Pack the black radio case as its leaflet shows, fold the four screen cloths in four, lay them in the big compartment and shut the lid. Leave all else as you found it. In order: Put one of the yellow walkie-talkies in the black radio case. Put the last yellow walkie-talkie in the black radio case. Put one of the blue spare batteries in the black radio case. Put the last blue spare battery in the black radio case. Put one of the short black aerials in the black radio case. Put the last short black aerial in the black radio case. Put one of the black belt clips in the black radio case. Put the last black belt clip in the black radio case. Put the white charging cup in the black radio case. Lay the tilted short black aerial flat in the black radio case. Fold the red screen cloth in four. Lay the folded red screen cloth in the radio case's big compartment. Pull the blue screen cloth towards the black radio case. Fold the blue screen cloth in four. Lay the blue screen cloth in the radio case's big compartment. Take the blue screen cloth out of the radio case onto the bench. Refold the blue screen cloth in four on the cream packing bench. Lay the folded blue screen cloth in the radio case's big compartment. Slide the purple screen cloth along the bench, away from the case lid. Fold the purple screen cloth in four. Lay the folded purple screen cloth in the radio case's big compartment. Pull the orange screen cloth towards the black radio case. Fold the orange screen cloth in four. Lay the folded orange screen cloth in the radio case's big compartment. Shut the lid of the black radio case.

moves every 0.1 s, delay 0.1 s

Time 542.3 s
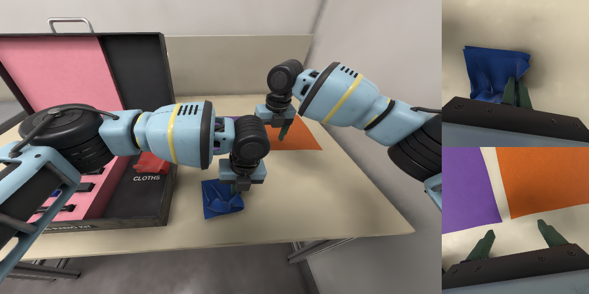C545 R541589347500600500600500507090e593545291 L511603303495600500600505505004e437543296 E500545

L495478499500499497500
L494473500500499497500
L493473500500499498500
L490473500500499499500
L488473499e489485498
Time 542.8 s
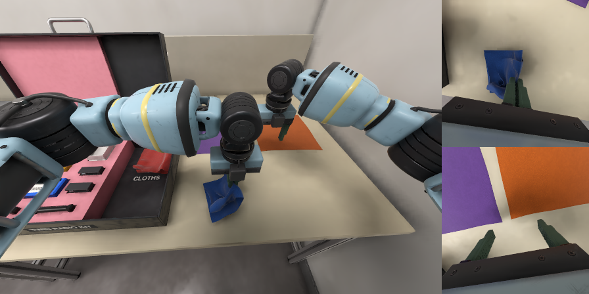C545 R541589347500600500600500507090e593545291 L507590302499600500600501506004e430537296 E500545

L487474499e487483497
L487474499500500500500
L487474500
L487475500
L486475500
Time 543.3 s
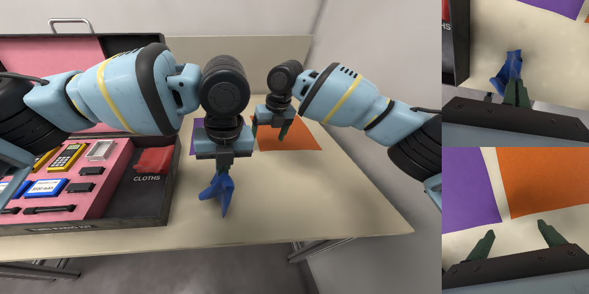C545 R541590347500600500600500507090e593545291 L500576302500600500600500507004e423530294 E500545

L485477499
L481482499
L477487499
L474490499
L472492500
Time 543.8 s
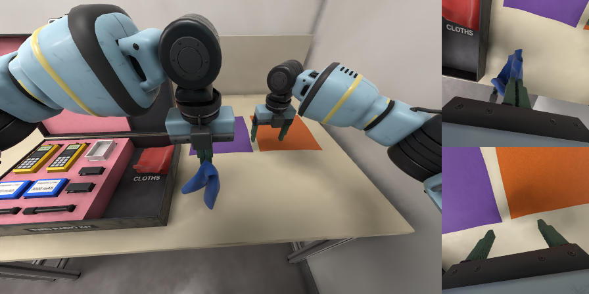C545 R541590347500600500600500507090e593545291 L489567302500600500600500507004e414526291 E500545

L471494500e473497490
L471494499
L472495498
L472496499
L471498499
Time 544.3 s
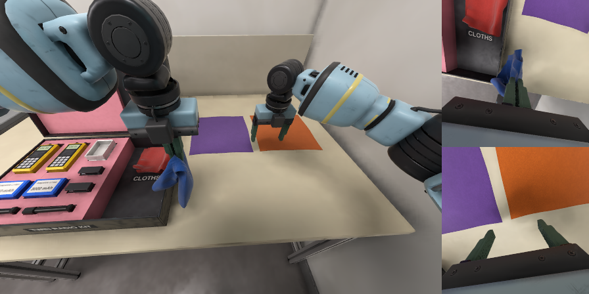C545 R541589347500600500600500507090e593545291 L473563301500600500600500507004e400526285 E500545

L471499499
L471500499
L471501499
L471501499
L471501499e478502483
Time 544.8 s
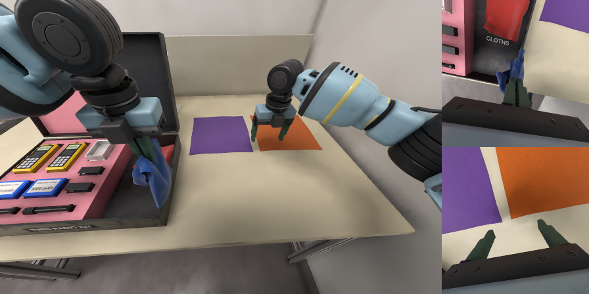C545 R541589347500600500600500507090e593545291 L457563301500600500600500507004e386529278 E500545

L471502499e477502481
L471503499
L472506499
L473509499
L474512498
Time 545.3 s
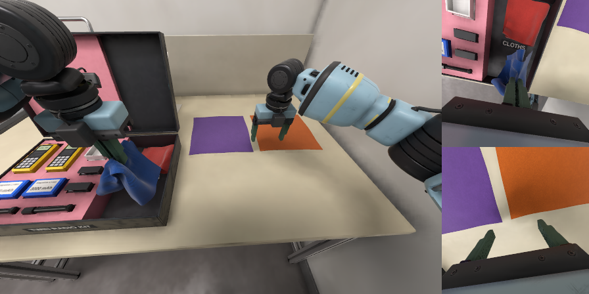C545 R541589347500600500600500507090e593545291 L442566300500600500600500507004e375531267 E500545

L474512498
L476512498
L479511498
L484509499
L489506500
